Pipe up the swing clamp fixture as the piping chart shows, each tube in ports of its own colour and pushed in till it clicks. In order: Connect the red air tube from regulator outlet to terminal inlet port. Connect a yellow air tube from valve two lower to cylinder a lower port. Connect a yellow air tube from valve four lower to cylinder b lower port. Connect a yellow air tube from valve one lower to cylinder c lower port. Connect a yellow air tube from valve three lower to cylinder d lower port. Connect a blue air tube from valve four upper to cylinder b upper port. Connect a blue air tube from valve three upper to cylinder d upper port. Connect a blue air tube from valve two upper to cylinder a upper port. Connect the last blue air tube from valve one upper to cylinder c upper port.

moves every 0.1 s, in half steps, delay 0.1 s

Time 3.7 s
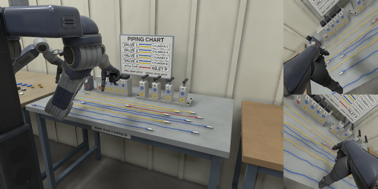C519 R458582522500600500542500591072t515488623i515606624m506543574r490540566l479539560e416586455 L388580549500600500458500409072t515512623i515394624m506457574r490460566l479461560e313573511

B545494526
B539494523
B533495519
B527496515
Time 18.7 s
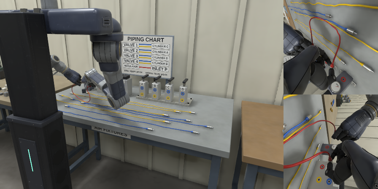C519 R411607599526563573411486543002t518534606i518558608m506544564r490543557l478542551e472591493 L383607611519562577421463549002t517467607i518444608m507455564r490458557l479459552e310524536

B497482534
L506494493 B498487524
hold
hold
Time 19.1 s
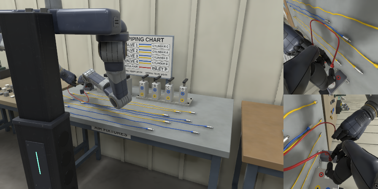C519 R406607595519563576408486535002t518534606i518558608m506544564r490543557l478542551e474591495 L377606604512561578418463542002t517467607i518444608m507455564r490458557l479459552e309524526

hold
R497500499
hold
hold
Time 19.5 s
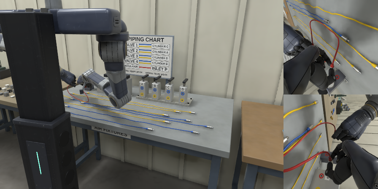C519 R404607596520563575407487535002t518534606i518558608m506544564r490543557l478542551e473591495 L376607606513562578417463543002t517467607i518444608m507455564r490458557l479459552e309524526

hold
hold
hold
hold
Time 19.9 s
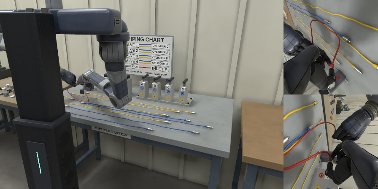C519 R405607596520563575408486536002t518534606i518558608m506544564r490543557l478542551e473591495 L376607605513562578417463543002t517467607i518444608m507455564r490458557l479459552e309524526

hold
R507504506 L507502506
R512510516 L511510519
R516520534 L518522538
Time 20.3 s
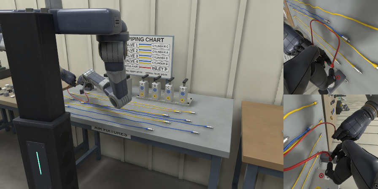C519 R406608597520563575408486536002t518534606i518558608m506544564r490543557l478542551e474591496 L377607606513561578417463543002t517467607i518444608m507455564r490458557l479459552e310526528

R522530551 L526530554
R528536564 L532536567
R530538568t500504497 L534538572t499495497i501507496
R529534561t500505497i501495498 L533534569503500501500
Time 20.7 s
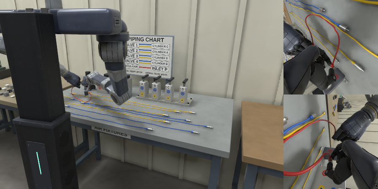C519 R411615609520563575408487536002t518534606i518558608m506544564r490543557l478542551e474586503 L383615620513562578417463543002t517467607i518444608m507455564r490458557l479459552e320536538

R526526554t500506496i501494497m500501499r500500499 L528526560t500494497m500500499r500499499l500499499
R521516543t500507496i501493497 L521516543i502508495
R516506530501500502500t501508496i502492496 L515508531t500492496i502509494
R510500517t500507496i501493496l501500499 L511502519t500493497i502508495
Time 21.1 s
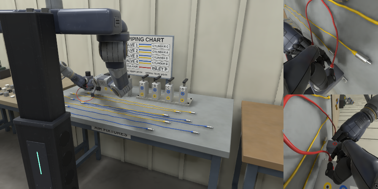C519 R416621621520563575408486536002t517534606i518558608m506545563r490543556l478542551e474579511 L388621632513561578418463543002t516467607i519444608m507455563r490457556l478458551e331543545

R506498508t501504498i501496498 L506498508t500496498i501506497
R503498501t500504498 L503496501
Rl500500501
Rm500500501
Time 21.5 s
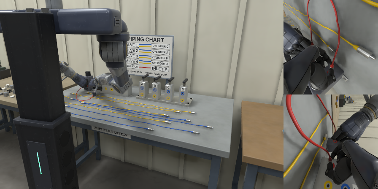C519 R417621623519563575408486536003t518534606i519558608m506545563r490543556l478542551e474577513 L389621634513561578418463542002t516467607i519444608m507455563r490457556l478458551e332543545

Rr500500501
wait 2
R500498496
R499498494
hold
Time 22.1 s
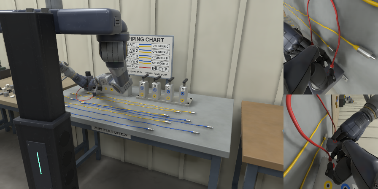C519 R417621623519563575408486536003t517534606i519558608m506545564r490543557l478542552e474578512 L389621634513561578418463542002t516467607i519444608m507455563r490457556l478458551e332543545

hold
hold
R501496493
R501494493
R504496498
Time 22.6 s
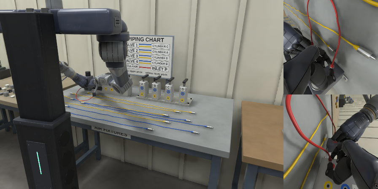C519 R417621623519563575408486536003t517534606i519558608m506545564r490543557l478542552e474578512 L389621634513561578418463542002t516467607i519444608m507455563r490457556l478458551e332543545

R504498503
R504498505
R504496503498500501500
hold
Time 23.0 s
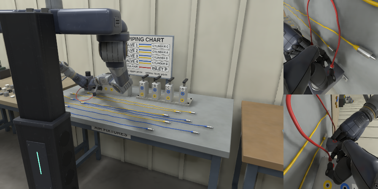C519 R417621624519563575408486536003t517534606i519558608m506545564r490543557l478542552e474576513 L389621634513561578418463542002t516467607i519444608m507455563r490457556l478458551e332543545

hold
hold
R501498497t501505498m500499500
R502498499t502508496i501492496
R503498501t502509495i501491495
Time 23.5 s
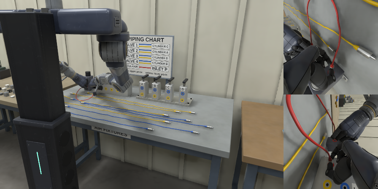C519 R418621624519564575408486536002t517534606i519558608m506545564r490543557l478542552e474576514 L389621634513561578418463542002t516467607i519444608m507455563r490457556l478458551e332543545

R505498502t502511495i502490495r500500499
R511498504i502490495m500501499l501500499 Lt502496498m500500501r500500501l500500501
R513500505
R511500504t500512494i501488494
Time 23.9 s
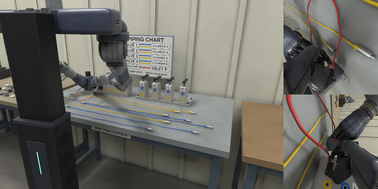C519 R418621625519564575408486535002t519535606i519558608m506545563r490543556l478542551e475574515 L389621634513561578418463542002t516467607i519444608m507455563r490457557l478458551e332543545

Rt500510495i501490495
Rt500503498i501496498
R509500500t500499500i501501500
R506500499t500497500i501502500
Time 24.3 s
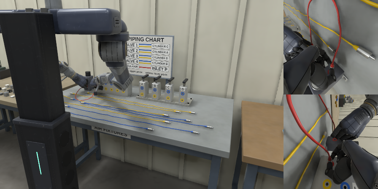C519 R418621625519564575408486535002t519534606i518558608m506545563r490543556l478542551e475574515 L389621634513561578418463542002t517467607i519444608m507455564r490457557l478458552e332543545

R502500495t500496502i500503500
R496498491t499498500i499504500m500499504r500499502l500499502
R491498486t499498500i499504500m500499506r500499504l501498505
R486502471500504500500m500500506r500497505l500499504 L500496496
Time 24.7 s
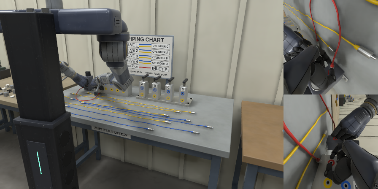C519 R419621625519564575408486536007t518531606i518562608m506545565r490542557l478541552e475575514 L389621635513561578418463542002t517467607i519444608m507455564r490457557l478458552e332543545

R486506460500510500500m500500506r500499506l500499502
R493504470m500499505l501498503
Rm500499504r500500504
R504498498
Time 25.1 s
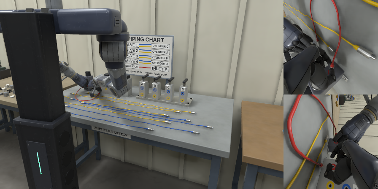C519 R416622620522564574409486540009t518530606i518564608m506544573r490541564l479539557e471582508 L389621634513561578418463542002t517467607i519444608m507455564r490457557l478458552e332543545

Rl500500501
Rr500500501l500500501
hold
Rl500501501
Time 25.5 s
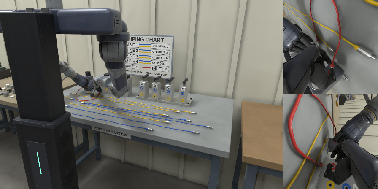C519 R416622620523564574409486540009t518530606i518564608m506544574r490540566l479538559e471582508 L389621634513561578418463542002t517467607i519444608m507455564r490457557l478458552e332543545

hold
R497498495t500505500i500494500l500501501
R493498490
R490498489i501494499
R494500492i501494499
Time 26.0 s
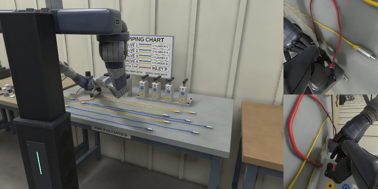C519 R415622619522564574409486540002t518534606i518559608m506544574r490540566l479539559e470583507 L389621634513561578418463542002t517467607i519444608m507455564r490457557l478458552e332543545

Rt500501500i501495500
Rt499502500i500495500
R503498501t500503500i500496500
R507496506t500503500
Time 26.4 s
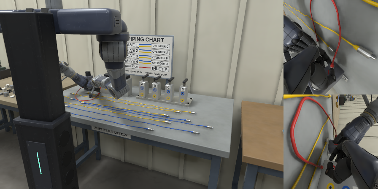C519 R414622618522564574409486540000t517536606i519553608m506544574r490540566l479539560e470582507 L389621634513561578418463542002t517467607i519444608m507455564r490457557l478458552e332543545

R508494507t500504500
R508494507t500504500
R507496506t500505500
R509496505t500501498i500497498r500500499
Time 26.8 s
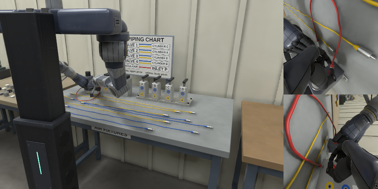C519 R416622621523564574409486540000t517540607i519552608m506544574r490540566l479539560e471581509 L389621634513561578418463542002t517467607i519444608m507455564r490457557l478458552e332543545

R509496505t501502498i501496498m500500498r500500497l500500498
R508498503m500500497
R505498502m500500497r500500497l500500497
R504496503m500500497r500501498
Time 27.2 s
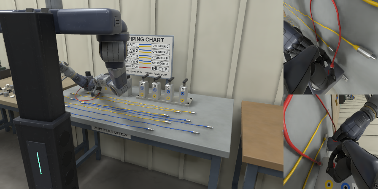C519 R417622622522564574409486540000t518540606i519551608m506544571r490540563l479539558e472580510 L389621634513561578418463542002t517467607i519444608m507455564r490457557l478458552e332543545

Rr500501498l500501498
R503496501m500500498
R504498498t500502499i500498499
Rr500500499
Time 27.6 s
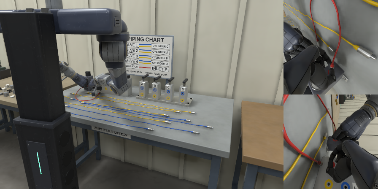C519 R418621623523564574409486540000t518540606i520551608m506544569r490541561l478540555e472579511 L389621634513561578418463542002t517467607i519444608m507455564r490457557l478458552e332543545

hold
R501496497
hold
Rt500500499i500500499
R499498494t500496500i500506499m500500502r500500502l501500501
R498498492t500491501i499512500l500500502
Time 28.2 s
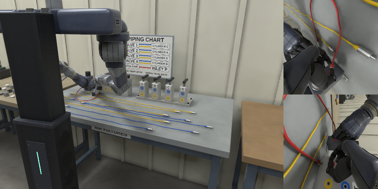C519 R418621623523564574409486540000t517539606i519551608m506544568r490541561l478540555e472579511 L389621634513561578418463542002t517467607i519444608m507455564r490457557l478458552e332543545

R498498492t500491500i498513500m500500502
R500496491m500500502r500500502l500500502
R502498490i499503500m500500504
R498502487r500500502
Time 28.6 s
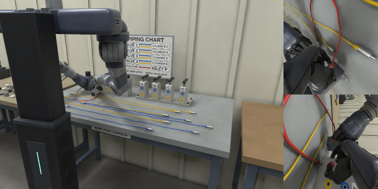C519 R417621622522564574409486540009t517530606i518565608m506543571r490541563l478540558e472580510 L389621634513561578418463542002t517467607i519444608m507455564r490457557l478458552e332543545

R495504485r500500502l500499501
R493504486i500499500
Rr500499501
R500500496l501500501
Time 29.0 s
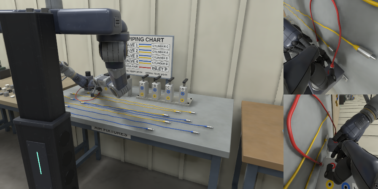C519 R416622620522564574409486540010t517530606i518565608m506543574r490541565l478539559e471582508 L389621634513561578418463542002t517467607i519444608m507455564r490457557l478458552e332543545

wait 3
Rt500498500i500502500
hold
R500498496
R499496494
R499494494
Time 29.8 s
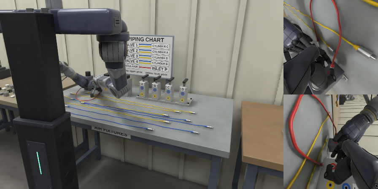C519 R416622619522564574409486540012t517528606i518566608m506544574r490540566l479539560e471582508 L389621634513561578418463542002t517467607i519444608m507455564r490457557l478458552e332543545

R499488489
R500478482
R502464472
R503454459
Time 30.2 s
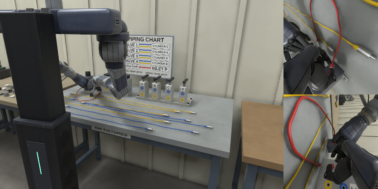C519 R416619617522564574409486540012t518528606i518566608m506544574r490540566l479539560e473584505 L389621634513561578418463542002t517467607i519444608m507455564r490457557l478458552e332543545

R505444446
R507440437
R510440429
R511442426
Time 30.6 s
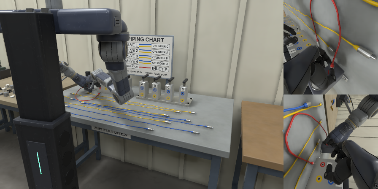C519 R417606605522564574409485540012t518528606i518566608m506544574r490540566l479539560e477590496 L389621634513561578418463542002t517467607i519444608m507455564r490457557l478458552e332543545

R512448432
R510454442
R507468459
R505480473
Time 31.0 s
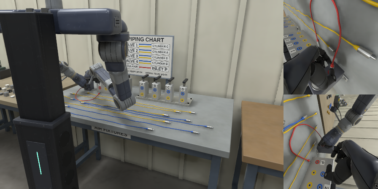C519 R419596591522564574409485540012t518528606i518566608m506544574r490540566l479539560e479594490 L389621634513561578418463542002t517467607i519444608m507455564r490457557l478458552e332543545

R504490485
hold
R502498499
hold
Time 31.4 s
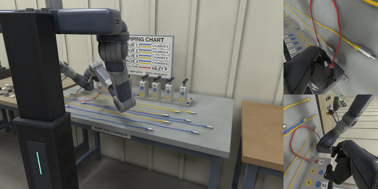C519 R419594589522564574409486540012t518528606i518566608m506544574r490540566l479539560e479594489 L389621634513561578418463542002t517467607i519444608m507455564r490457557l478458552e332543545

hold
R501498497
L499496494t500496497
L498496486500498500500
L491494477500494500500
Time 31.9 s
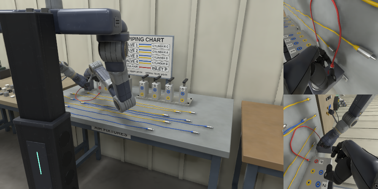C519 R419594589523564574409486540012t518528606i518566608m506544574r490540566l479539560e479594489 L389621634512561578417463542002t517467607i519444608m507455564r490457557l478458552e331543545

L485490469501490497500
L483482464503484492500
L482474462504474489500
L482472462505470487500
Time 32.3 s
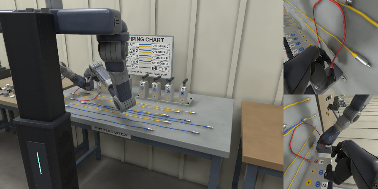C519 R419594589522564574409486540012t518528606i518566608m506544574r490540566l479539560e479594489 L385618627507560580412466533002t517467607i519444608m507455564r490457557l478458552e322538540

L483472464505468487500
L483478464505468487500
L481484465504468489500t500495497i501507496r500500499
L480490467504466489500t500496498i501506497
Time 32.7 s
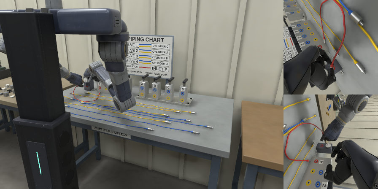C519 R419594589522564574409486540012t518528606i518566608m506544574r490540566l479539560e479594489 L380613620493557582404474509002t517467607i519444608m507455564r490457557l478458552e317528536

L480496467504466489500t500495497i501507496m500500499l501500499
L480500467504466489500t500496498i501506497
L480500467504466489500t501495497i501507496
L477502466504466489500t501494496e496504495
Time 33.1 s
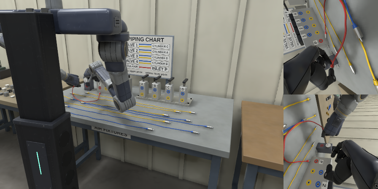C519 R419594589523564574409486540012t518528606i518566608m506544574r490540566l479539560e479594489 L375612613476557579403483483002t516467607i519444608m507455563r490457556l478458551e317522536

L479506466502466490500t501493496i502508495e485524487
L479508466501466493500t500496497i501506496e482536482
L479510466501466493500t500496498e483546479
L481510465502466490500e483556473
